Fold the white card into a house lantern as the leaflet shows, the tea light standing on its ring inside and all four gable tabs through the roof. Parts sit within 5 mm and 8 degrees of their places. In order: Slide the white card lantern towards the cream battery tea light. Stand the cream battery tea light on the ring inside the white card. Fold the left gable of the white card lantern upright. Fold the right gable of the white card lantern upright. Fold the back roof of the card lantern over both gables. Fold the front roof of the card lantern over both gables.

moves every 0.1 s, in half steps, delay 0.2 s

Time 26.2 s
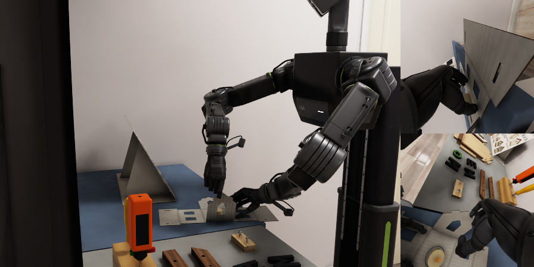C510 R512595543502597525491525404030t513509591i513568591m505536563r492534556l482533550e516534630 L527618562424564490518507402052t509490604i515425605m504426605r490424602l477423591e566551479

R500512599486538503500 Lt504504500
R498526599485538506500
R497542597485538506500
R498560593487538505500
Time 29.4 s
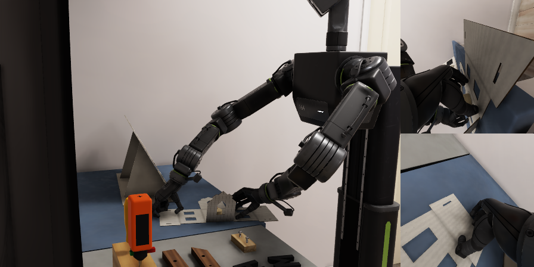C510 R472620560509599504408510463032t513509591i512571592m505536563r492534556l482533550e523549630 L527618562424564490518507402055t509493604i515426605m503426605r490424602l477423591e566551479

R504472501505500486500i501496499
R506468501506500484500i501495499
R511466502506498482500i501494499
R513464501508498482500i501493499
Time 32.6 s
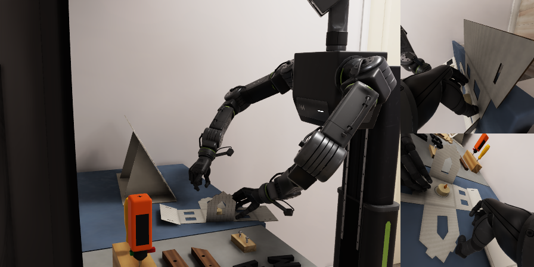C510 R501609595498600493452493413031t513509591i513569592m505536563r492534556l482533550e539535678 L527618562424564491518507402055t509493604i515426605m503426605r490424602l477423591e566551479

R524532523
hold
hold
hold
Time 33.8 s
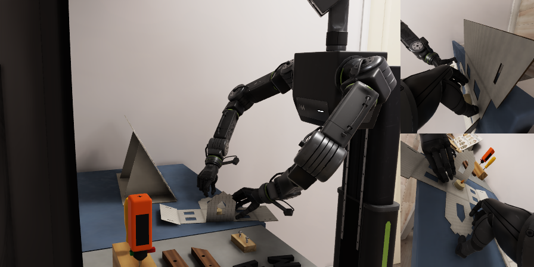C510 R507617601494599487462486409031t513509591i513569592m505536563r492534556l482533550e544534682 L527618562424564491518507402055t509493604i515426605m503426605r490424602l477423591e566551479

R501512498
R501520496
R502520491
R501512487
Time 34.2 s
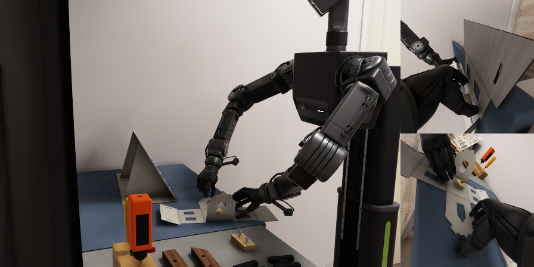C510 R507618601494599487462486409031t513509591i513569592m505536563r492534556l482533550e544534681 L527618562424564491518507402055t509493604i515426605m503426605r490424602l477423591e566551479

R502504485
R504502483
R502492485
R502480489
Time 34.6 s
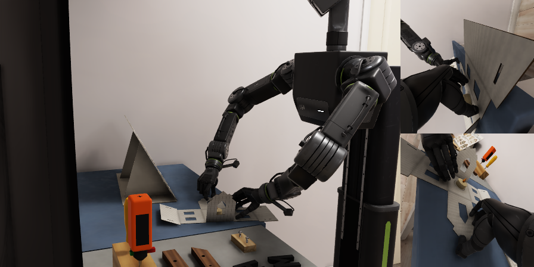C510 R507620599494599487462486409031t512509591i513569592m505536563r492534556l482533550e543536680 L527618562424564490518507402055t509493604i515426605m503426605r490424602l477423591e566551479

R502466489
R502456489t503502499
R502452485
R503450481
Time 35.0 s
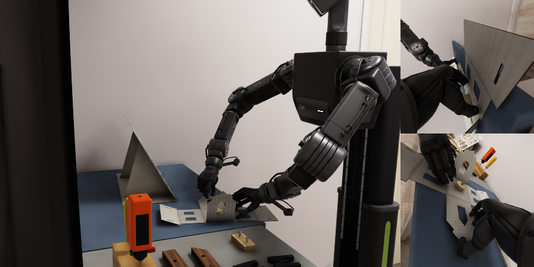C510 R507617598494599487462486409032t510508592i513569592m505536563r492534556l482533550e544536680 L527618562424564490518506402055t509494604i515427605m503426605r490424602l477423591e566551479

R504446474t504503499e493482504
R506440468t505503499
R508438457
R510440448t506502499
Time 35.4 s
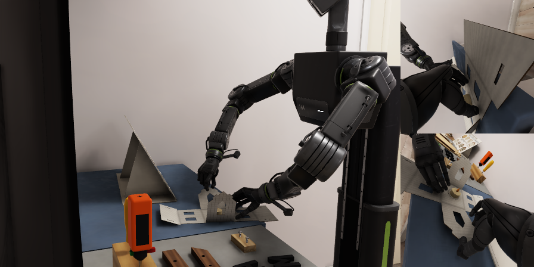C510 R507609596494599487462486409031t510509591i513569592m505536563r492534556l482533550e544534682 L527618562424564490518506402056t509494604i515427605m503426605r490424602l477423591e566551479

R510446440t506502499
R511452436
R508468451t507501499
hold
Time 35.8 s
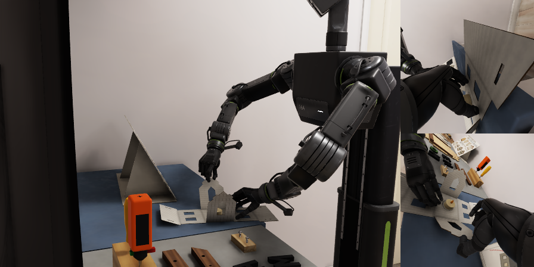C510 R508600590494599488462486409029t511511590i513569592m505536563r492534556l482533550e542532681 L527618562424564490518506402056t509495604i515427605m503426605r490424602l477423591e566551479

Rt505498500
hold
R503504497t503496500
Rt502496500
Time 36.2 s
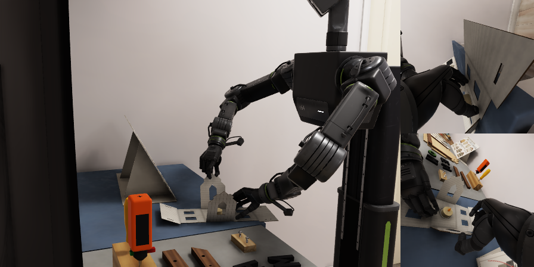C510 R509595584494599487462486409028t515513590i513569592m505536563r492534556l482533550e539533679 L527618562424564490518506402055t509494604i515427605m503425605r490424602l477423591e566551479

Rt500501501i500498500
R504506493503494512500t499505500i500496500
R505506488506488523500t499501500
R509504485508484533500i500495500
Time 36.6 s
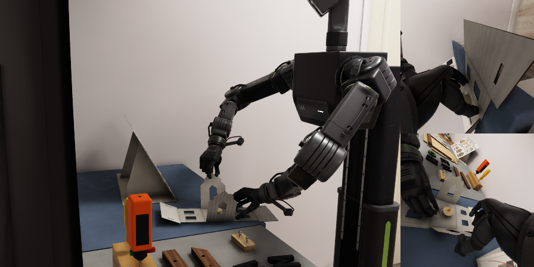C510 R509595583494599487462486409029t514511591i513569592m505536563r492534556l482533550e539533679 L527618562424564490518506402055t509494604i515427605m503425605r490424602l477423591e566551479

R509504485509482537500t501499500i501495499
R508506484510482539500i501495499
R506506484510482539500i501495500
R506508484510480539500i500495500
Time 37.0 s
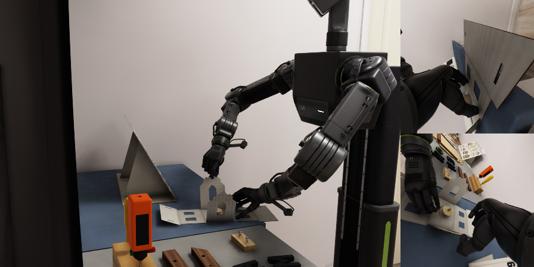C510 R509595582479597491473485405025t511512590i514563591m505536563r492534556l482533550e540535678 L527618562424564490518506402055t509494604i515427605m503425605r490424602l477423591e566551479

R506508484510480539500i500496501
R506508482510480539500i500495500
R504506483510482539500i500495500
R507500486510482539500i501495500
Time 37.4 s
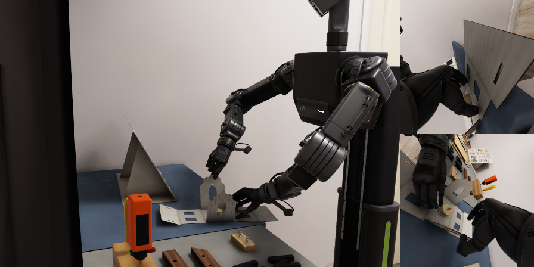C510 R510595580459591494486487402022t512512590i514557592m505536563r492534556l482533550e541538677 L527618562424564490518506402055t509494604i515427605m503425605r490424602l477423591e566551479

R507500488510482539500i501495500
R509500487510480539500i501495500
R507500488511480538500i500495500
R507500488511480538500i500495500
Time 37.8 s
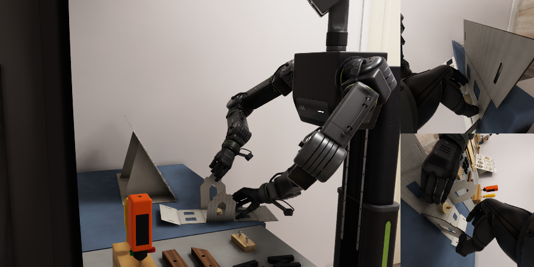C510 R510596578441581493499491400020t513512590i515552592m505536563r492534556l482533550e542542675 L527618562424564490518506402055t509494604i515427605m503425605r490424602l477423591e566551479

R507500488511482536500i500495500
R506500490507488527500i501495499
Rt500502500i500498499
Rt501509499i502493496m500500498r500500498l500500498
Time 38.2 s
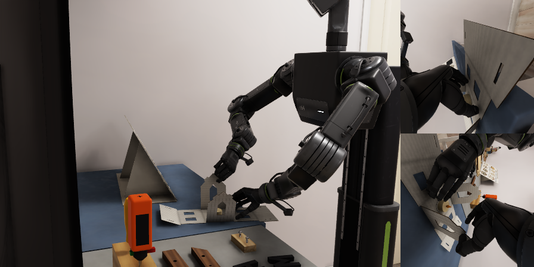C510 R511595576427567491511498401017t513512590i516546592m505536563r492534556l482533550e543545674 L527618562424564490518506402055t509494604i515427605m503425605r490424602l477423591e566551479

R500500500t502517496i503488491m500500497
Rt502522493i503483487r500500497
Rt502520493i503486490m500500497l501500498
Rt502518493i503487492m500500497r500500498
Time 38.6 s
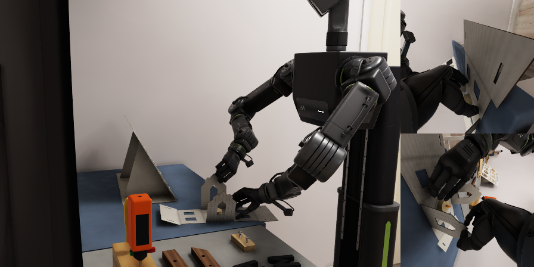C510 R511595575424564490513500401001t514523589i518536586m505536561r492534554l482533549e544546674 L527618562424564490518506402055t509494604i515427605m503425605r490424602l477423591e566551479

Rt502518492i503487491r500500498l501500498 L500506498i503499500
R498506499t502519490i503486489m500500497r500500498l500500498 L500492498t504502500m500499500l500499500
R498510499r500500498 L502474491499500496500t504503500i502498500r500499500
R497514497i504486487m500500497r500500498l500500498 L511448462504496491500t503504500i502497500m500498500l500499499e506456455
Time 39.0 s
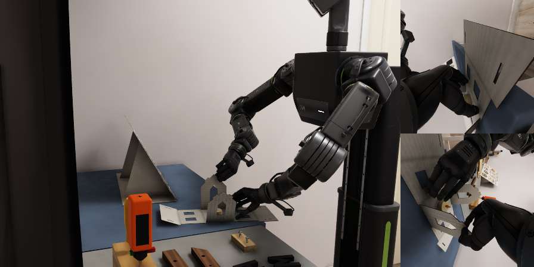C510 R511595575424564490512500401000t514525591i517536588m505537557r492534552l483533547e544546674 L527618562424564490518506402055t509494604i515426605m503425605r490424602l477423591e566551479

R498516499 L520428431511492485500e525432424
R498516499t503518488m500500498r500500498l500501498 L523416410517486477500r500499500e543416405
R498516499 L517410409522482474500e553410405
L500410426526478471500l499497499e545412423
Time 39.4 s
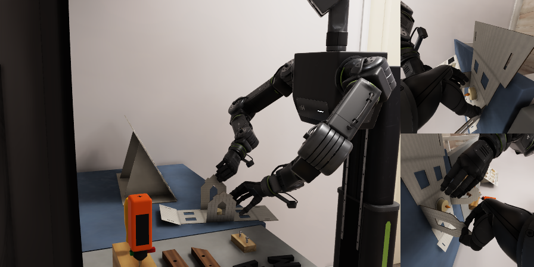C510 R511595575424564490512500401000t514526591i517536588m505537554r492534550l482533545e544547674 L529610555428568490521508402061t512497604i517423605m503424605r490424602l478425591e567545474

Ri503486488m500501499r500501499l500501499 L485412448528476471500
L472416468529476468500
L464418478529474468500
L454422480527472469500
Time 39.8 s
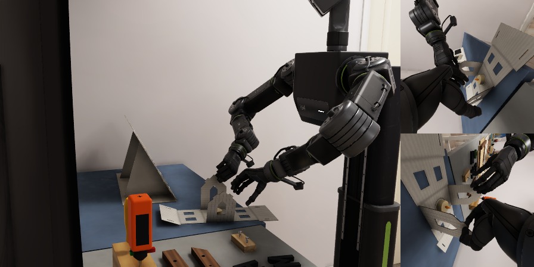C510 R511595574424564490512500401000t513527591i517537588m505537553r492534548l482534543e543547673 L530596544441580493534517407062t512498604i517423605m503424605r490423602l477424591e574531460

Rr499501499l500501500 L442428483526470471500
L420442485520466472500e465436509
L400456487513462476500e445442526
L381474492505460478500
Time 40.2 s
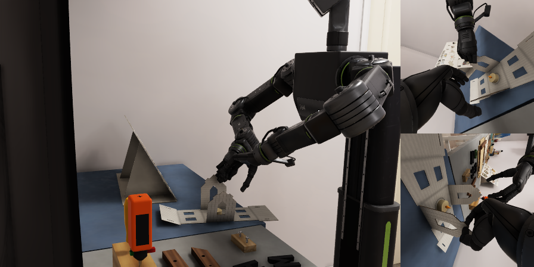C510 R511595574424564490512500401000t513527591i517537588m505538553r492535548l482535543e543547673 L524585541455589497549522416062t512498604i517423605m503424605r490423602l477423591e574521457

L371488495498460482500
L365500496494460485500
L364512498492462485500e415482581
L370534499493464487500e419500588
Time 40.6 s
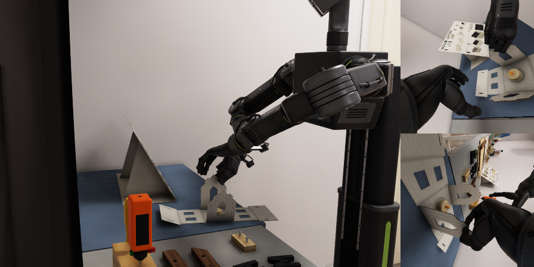C510 R511595574424564490512500401000t513527591i517537588m505538553r491535547l482535543e543547673 L504581539469595492571517431062t512498604i517423605m503424605r490423602l477423591e564512462

L379558501493468489500
L397586500494474491500
L418606502495480495500
L438620501495484497500
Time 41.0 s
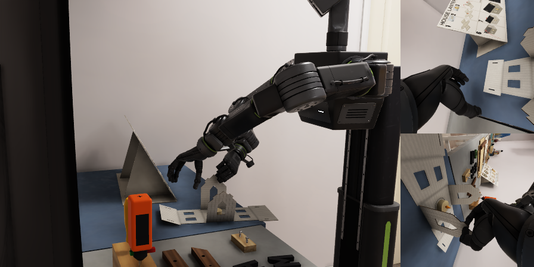C510 R511595574424564490512500401000t513527591i517537588m505538553r491535547l482535543e543547673 L484586538480597484584509446062t512498604i517423605m503423605r490423602l477423591e551511476

L455622501496488499500e480584571
L475614500e488578561
L490600500
L500570500
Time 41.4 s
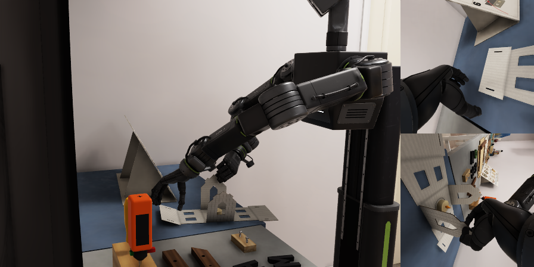C510 R511595574424564490512500401000t513527591i517537588m505538553r491535547l482535543e543547673 L473605539484597480589505454062t512498604i517423605m503423605r490423602l477423591e545523488

hold
hold
L502506500
hold
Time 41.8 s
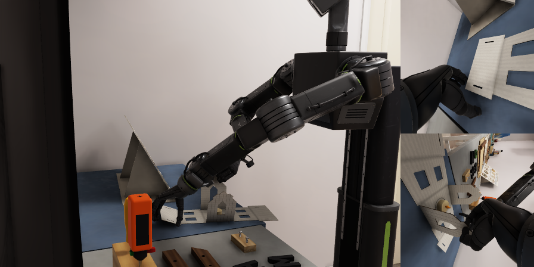C510 R511595574424564490512500401000t513527591i517537588m505538553r491535547l482535543e543547673 L473615539484597479589505455062t512498604i517423605m503423605r490423602l477423591e545531494

hold
hold
hold
L500502498
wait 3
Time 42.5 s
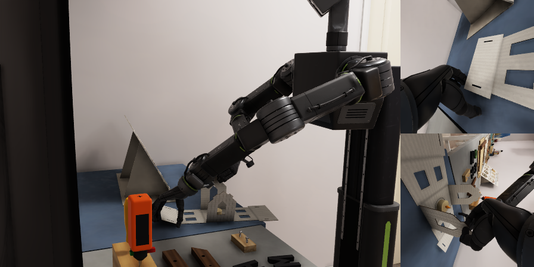C510 R511595574424564490512500401000t513527591i517537588m505538553r491535547l482535543e543547673 L473616539483596479589505454062t512498604i517423605m503423605r490423602l477423591e545532494

L510500500
L522496499
L533478498506504499500
L536456497510508500500
L540440496517514502500
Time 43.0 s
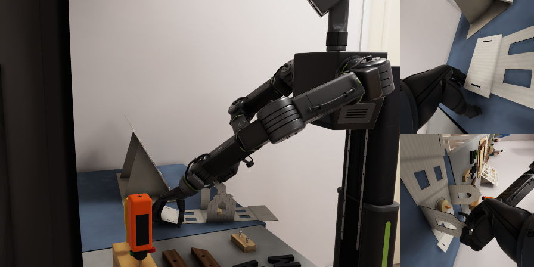C510 R511595574424564490512500401000t513527591i517537588m505538553r491535547l482535543e543547673 L473616539483596479589505454062t512498604i517423605m503423605r490423602l477423591e546532493

L544434495523520503500i501504501
L546432495530524503500
L550434496534528504500i501504501
L555440499536530506500i501504500
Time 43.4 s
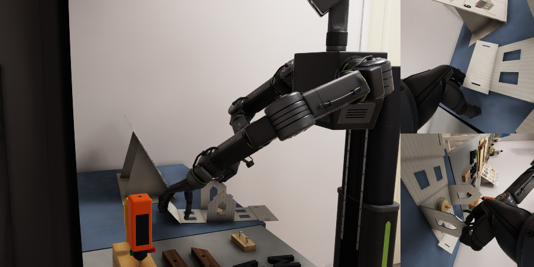C510 R511595574424564490512500401000t513527591i517537588m505538553r491535547l482535543e544547673 L480607538481597487586510450063t512498604i517421605m503423605r490423602l477423591e549528483

R499514502 L565446503537530507500
L579454510531524507500
L590464515524518504500i500501500
L586476530e549516463
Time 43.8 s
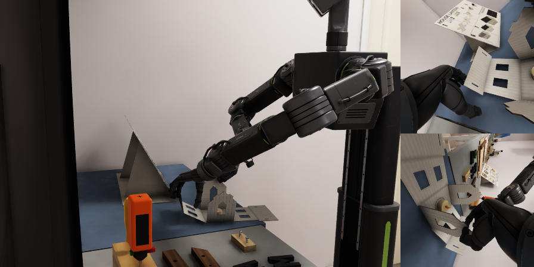C510 R511595574424564490513500401000t513527591i517537588m505538553r491535547l482535543e543547673 L487598539478597506578521441061t512498604i518424605m503423605r490423602l477423591e558524471

L569486547
L544494561i500499500
L524500564
L513502552
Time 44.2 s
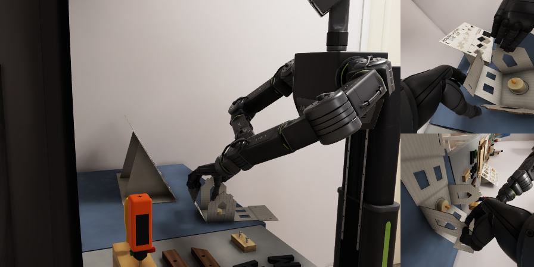C510 R511595574424564490513500401000t513527591i517537588m505538553r491535547l482535543e544547673 L500593542477595520571530437061t512498604i518425605m503423605r490423602l477423591e566526464

L509502535
L509502518
L508502508i499499500
hold
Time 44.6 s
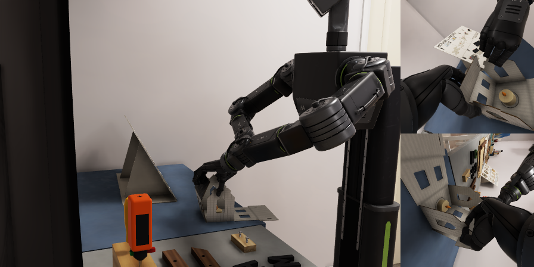C510 R511595575424564490513500401000t513527591i517537588m505538553r491535547l482535543e544547673 L505592552477595520571530437061t512498604i518424605m503423605r490423602l477423591e565530467

hold
hold
L504500501
L509498504i501500500
L517498504
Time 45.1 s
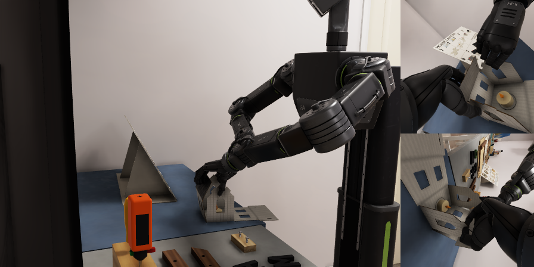C510 R511595574424564490513500401000t513527591i517537588m505538553r491535547l482535543e544547673 L506593553477595521571531437062t512498604i517423605m503423605r490423602l477423591e565531467

L522500505
L524504504
L524506504
L517504504
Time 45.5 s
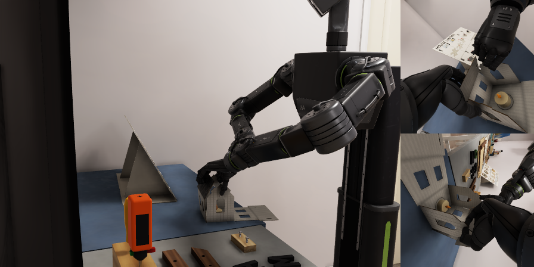C510 R511595574424564490513500401000t513527591i517537588m505538553r491535547l482535543e544547673 L508592553477595521571531437062t512498604i518423605m503423605r490423602l477423591e566532466

hold
L504502501
hold
hold
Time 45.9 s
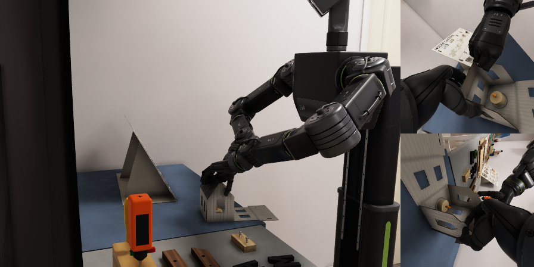C510 R511595574424564490513500401000t513527591i517537588m505538553r491535547l482535543e544547673 L511593554477595521571531437062t512498604i518423605m503423605r490423602l477423591e567533466

hold
L502506501
L504510501
L504510501i500501501
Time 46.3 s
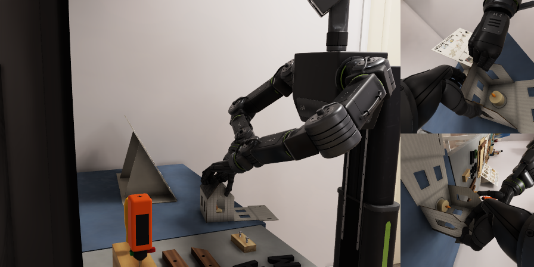C510 R511595574424564490513500401000t513527591i517537588m505538553r491535547l482535543e544547673 L511593554477595521571531437062t512498604i518423605m503423605r490423602l477423591e567533466

L504506501
L502504501
Li501502500
hold
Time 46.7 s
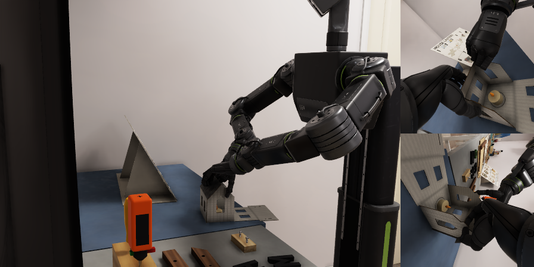C510 R511595574424564490513500401000t513527591i517537588m505538553r491535547l482535543e543547673 L512594554477595521571531437062t512498604i517422606m503423605r490423602l477423591e568535466

Li501503500
R499512502t502509496i502492495 L500498500
R499510502t500500501i500499500 L497490497
R497506503t500499500i500501500 L495482495498508499500i501503500
R499500502t500498500i500501501 L494476491495522497500i501503500
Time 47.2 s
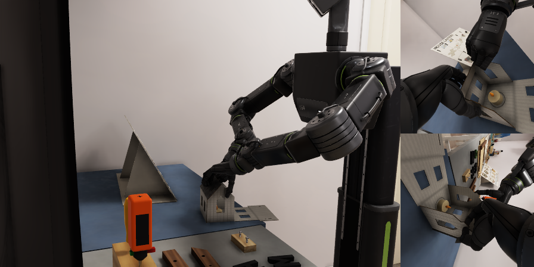C510 R511595574424564490512500401000t513527591i517537588m505538553r491535547l482535543e544547673 L512594554477595521571531437062t512498604i518422605m503423605r490423602l477423591e568535466

R502492501t501498499i500502501e494490501 L496474491493534496500i500501500
R513484503t500497499i499503501 L497472488493542496500i499499500
R535480508t500493500i498513502m500499503r500500502l500498502 L497472488492544494500i499498500
R568478516t500489501i498519502m500499506r500499503l500499502 L495472489492544494500
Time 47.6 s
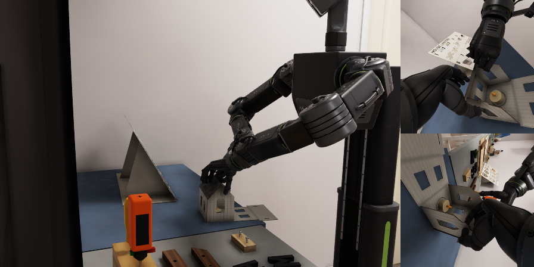C510 R510596575424564490512500401001t513525591i517538589m505538553r491535547l482535543e543547674 L511592553480596521565529430061t512498604i519425605m503423605r490423602l477423591e565527465

R601488516499498504500t499487502i497522502m500500505r501498504l501498505 L501476487490538494500
R623508507498498511500t499485506i497521501m500500505r500499505l501499503 L514484488493530496500
R637528495498498515500t500485510i498519507m500500504 L520490491493522498500
R642540484498498519500t501488511i499514508r500500503l500500501e569576481
